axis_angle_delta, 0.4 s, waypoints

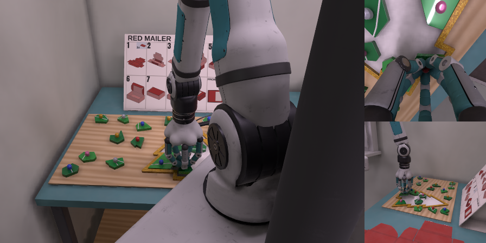R 337 -192 827, 0 0 -100, -10 100 0, 10, tips 0 -12 147, 12 -4 147, 9 11 146, -8 11 146, -12 -4 147. Base. Camera -73 354 1412, 51 -67 -55, -80 -60 0

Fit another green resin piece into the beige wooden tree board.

position: 0.2 0.4 -1.2; gripper: 0.0; thumb: 0.0 0.4 -0.2; index: -0.5 0.2 -0.3; middle: -0.2 -0.4 -0.2; ring: 0.2 -0.5 -0.3; little: 0.6 0.2 -0.3
base: 0.0 0.0 0.0
